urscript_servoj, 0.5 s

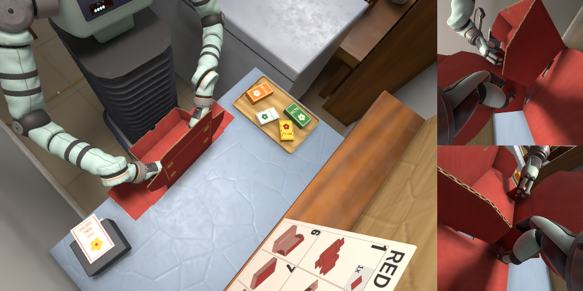R joints 24 30 -19 89 85 -73 -47, 489 -173 21, 27 4 -96, 18 98 9, 33, tips 13 16 104, 18 61 105, 3 61 105. L joints 23 21 -39 103 39 -59 -20, 461 26 36, 52 5 -86, -24 97 -9, 0, tips 16 -46 99, 17 -55 107, 2 -52 98. Torso joints 266. Base. Camera 727 -235 903, -22 30 -93, 65 75 9
servoj([0.4130, 0.5313, -0.3330, 1.5589, 1.4846, -1.2828, -0.8120]) # right
rq_move(151) # right
set_thumb([0.013, 0.016, 0.104]) # right
set_index([0.018, 0.061, 0.105]) # right
set_middle([0.003, 0.061, 0.105]) # right
servoj([0.3993, 0.3580, -0.6773, 1.7964, 0.6729, -1.0375, -0.3438]) # left
rq_move(255) # left
set_thumb([0.016, -0.046, 0.099]) # left
set_index([0.017, -0.055, 0.107]) # left
set_middle([0.002, -0.052, 0.098]) # left
set_torso([0.266])
set_base([0.000, 0.000, 0.0000])

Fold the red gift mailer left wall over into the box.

servoj([0.4095, 0.5169, -0.3324, 1.5609, 1.4474, -1.2604, -0.7661]) # right
rq_move(198) # right
set_thumb([0.013, 0.023, 0.104]) # right
set_index([0.018, 0.054, 0.105]) # right
set_middle([0.003, 0.052, 0.105]) # right
servoj([0.4036, 0.3585, -0.6859, 1.7555, 0.6713, -1.0093, -0.3653]) # left
set_thumb([0.020, -0.068, 0.083]) # left
set_index([0.017, -0.037, 0.101]) # left
set_middle([0.004, -0.041, 0.093]) # left
set_base([0.000, 0.000, -0.0001])
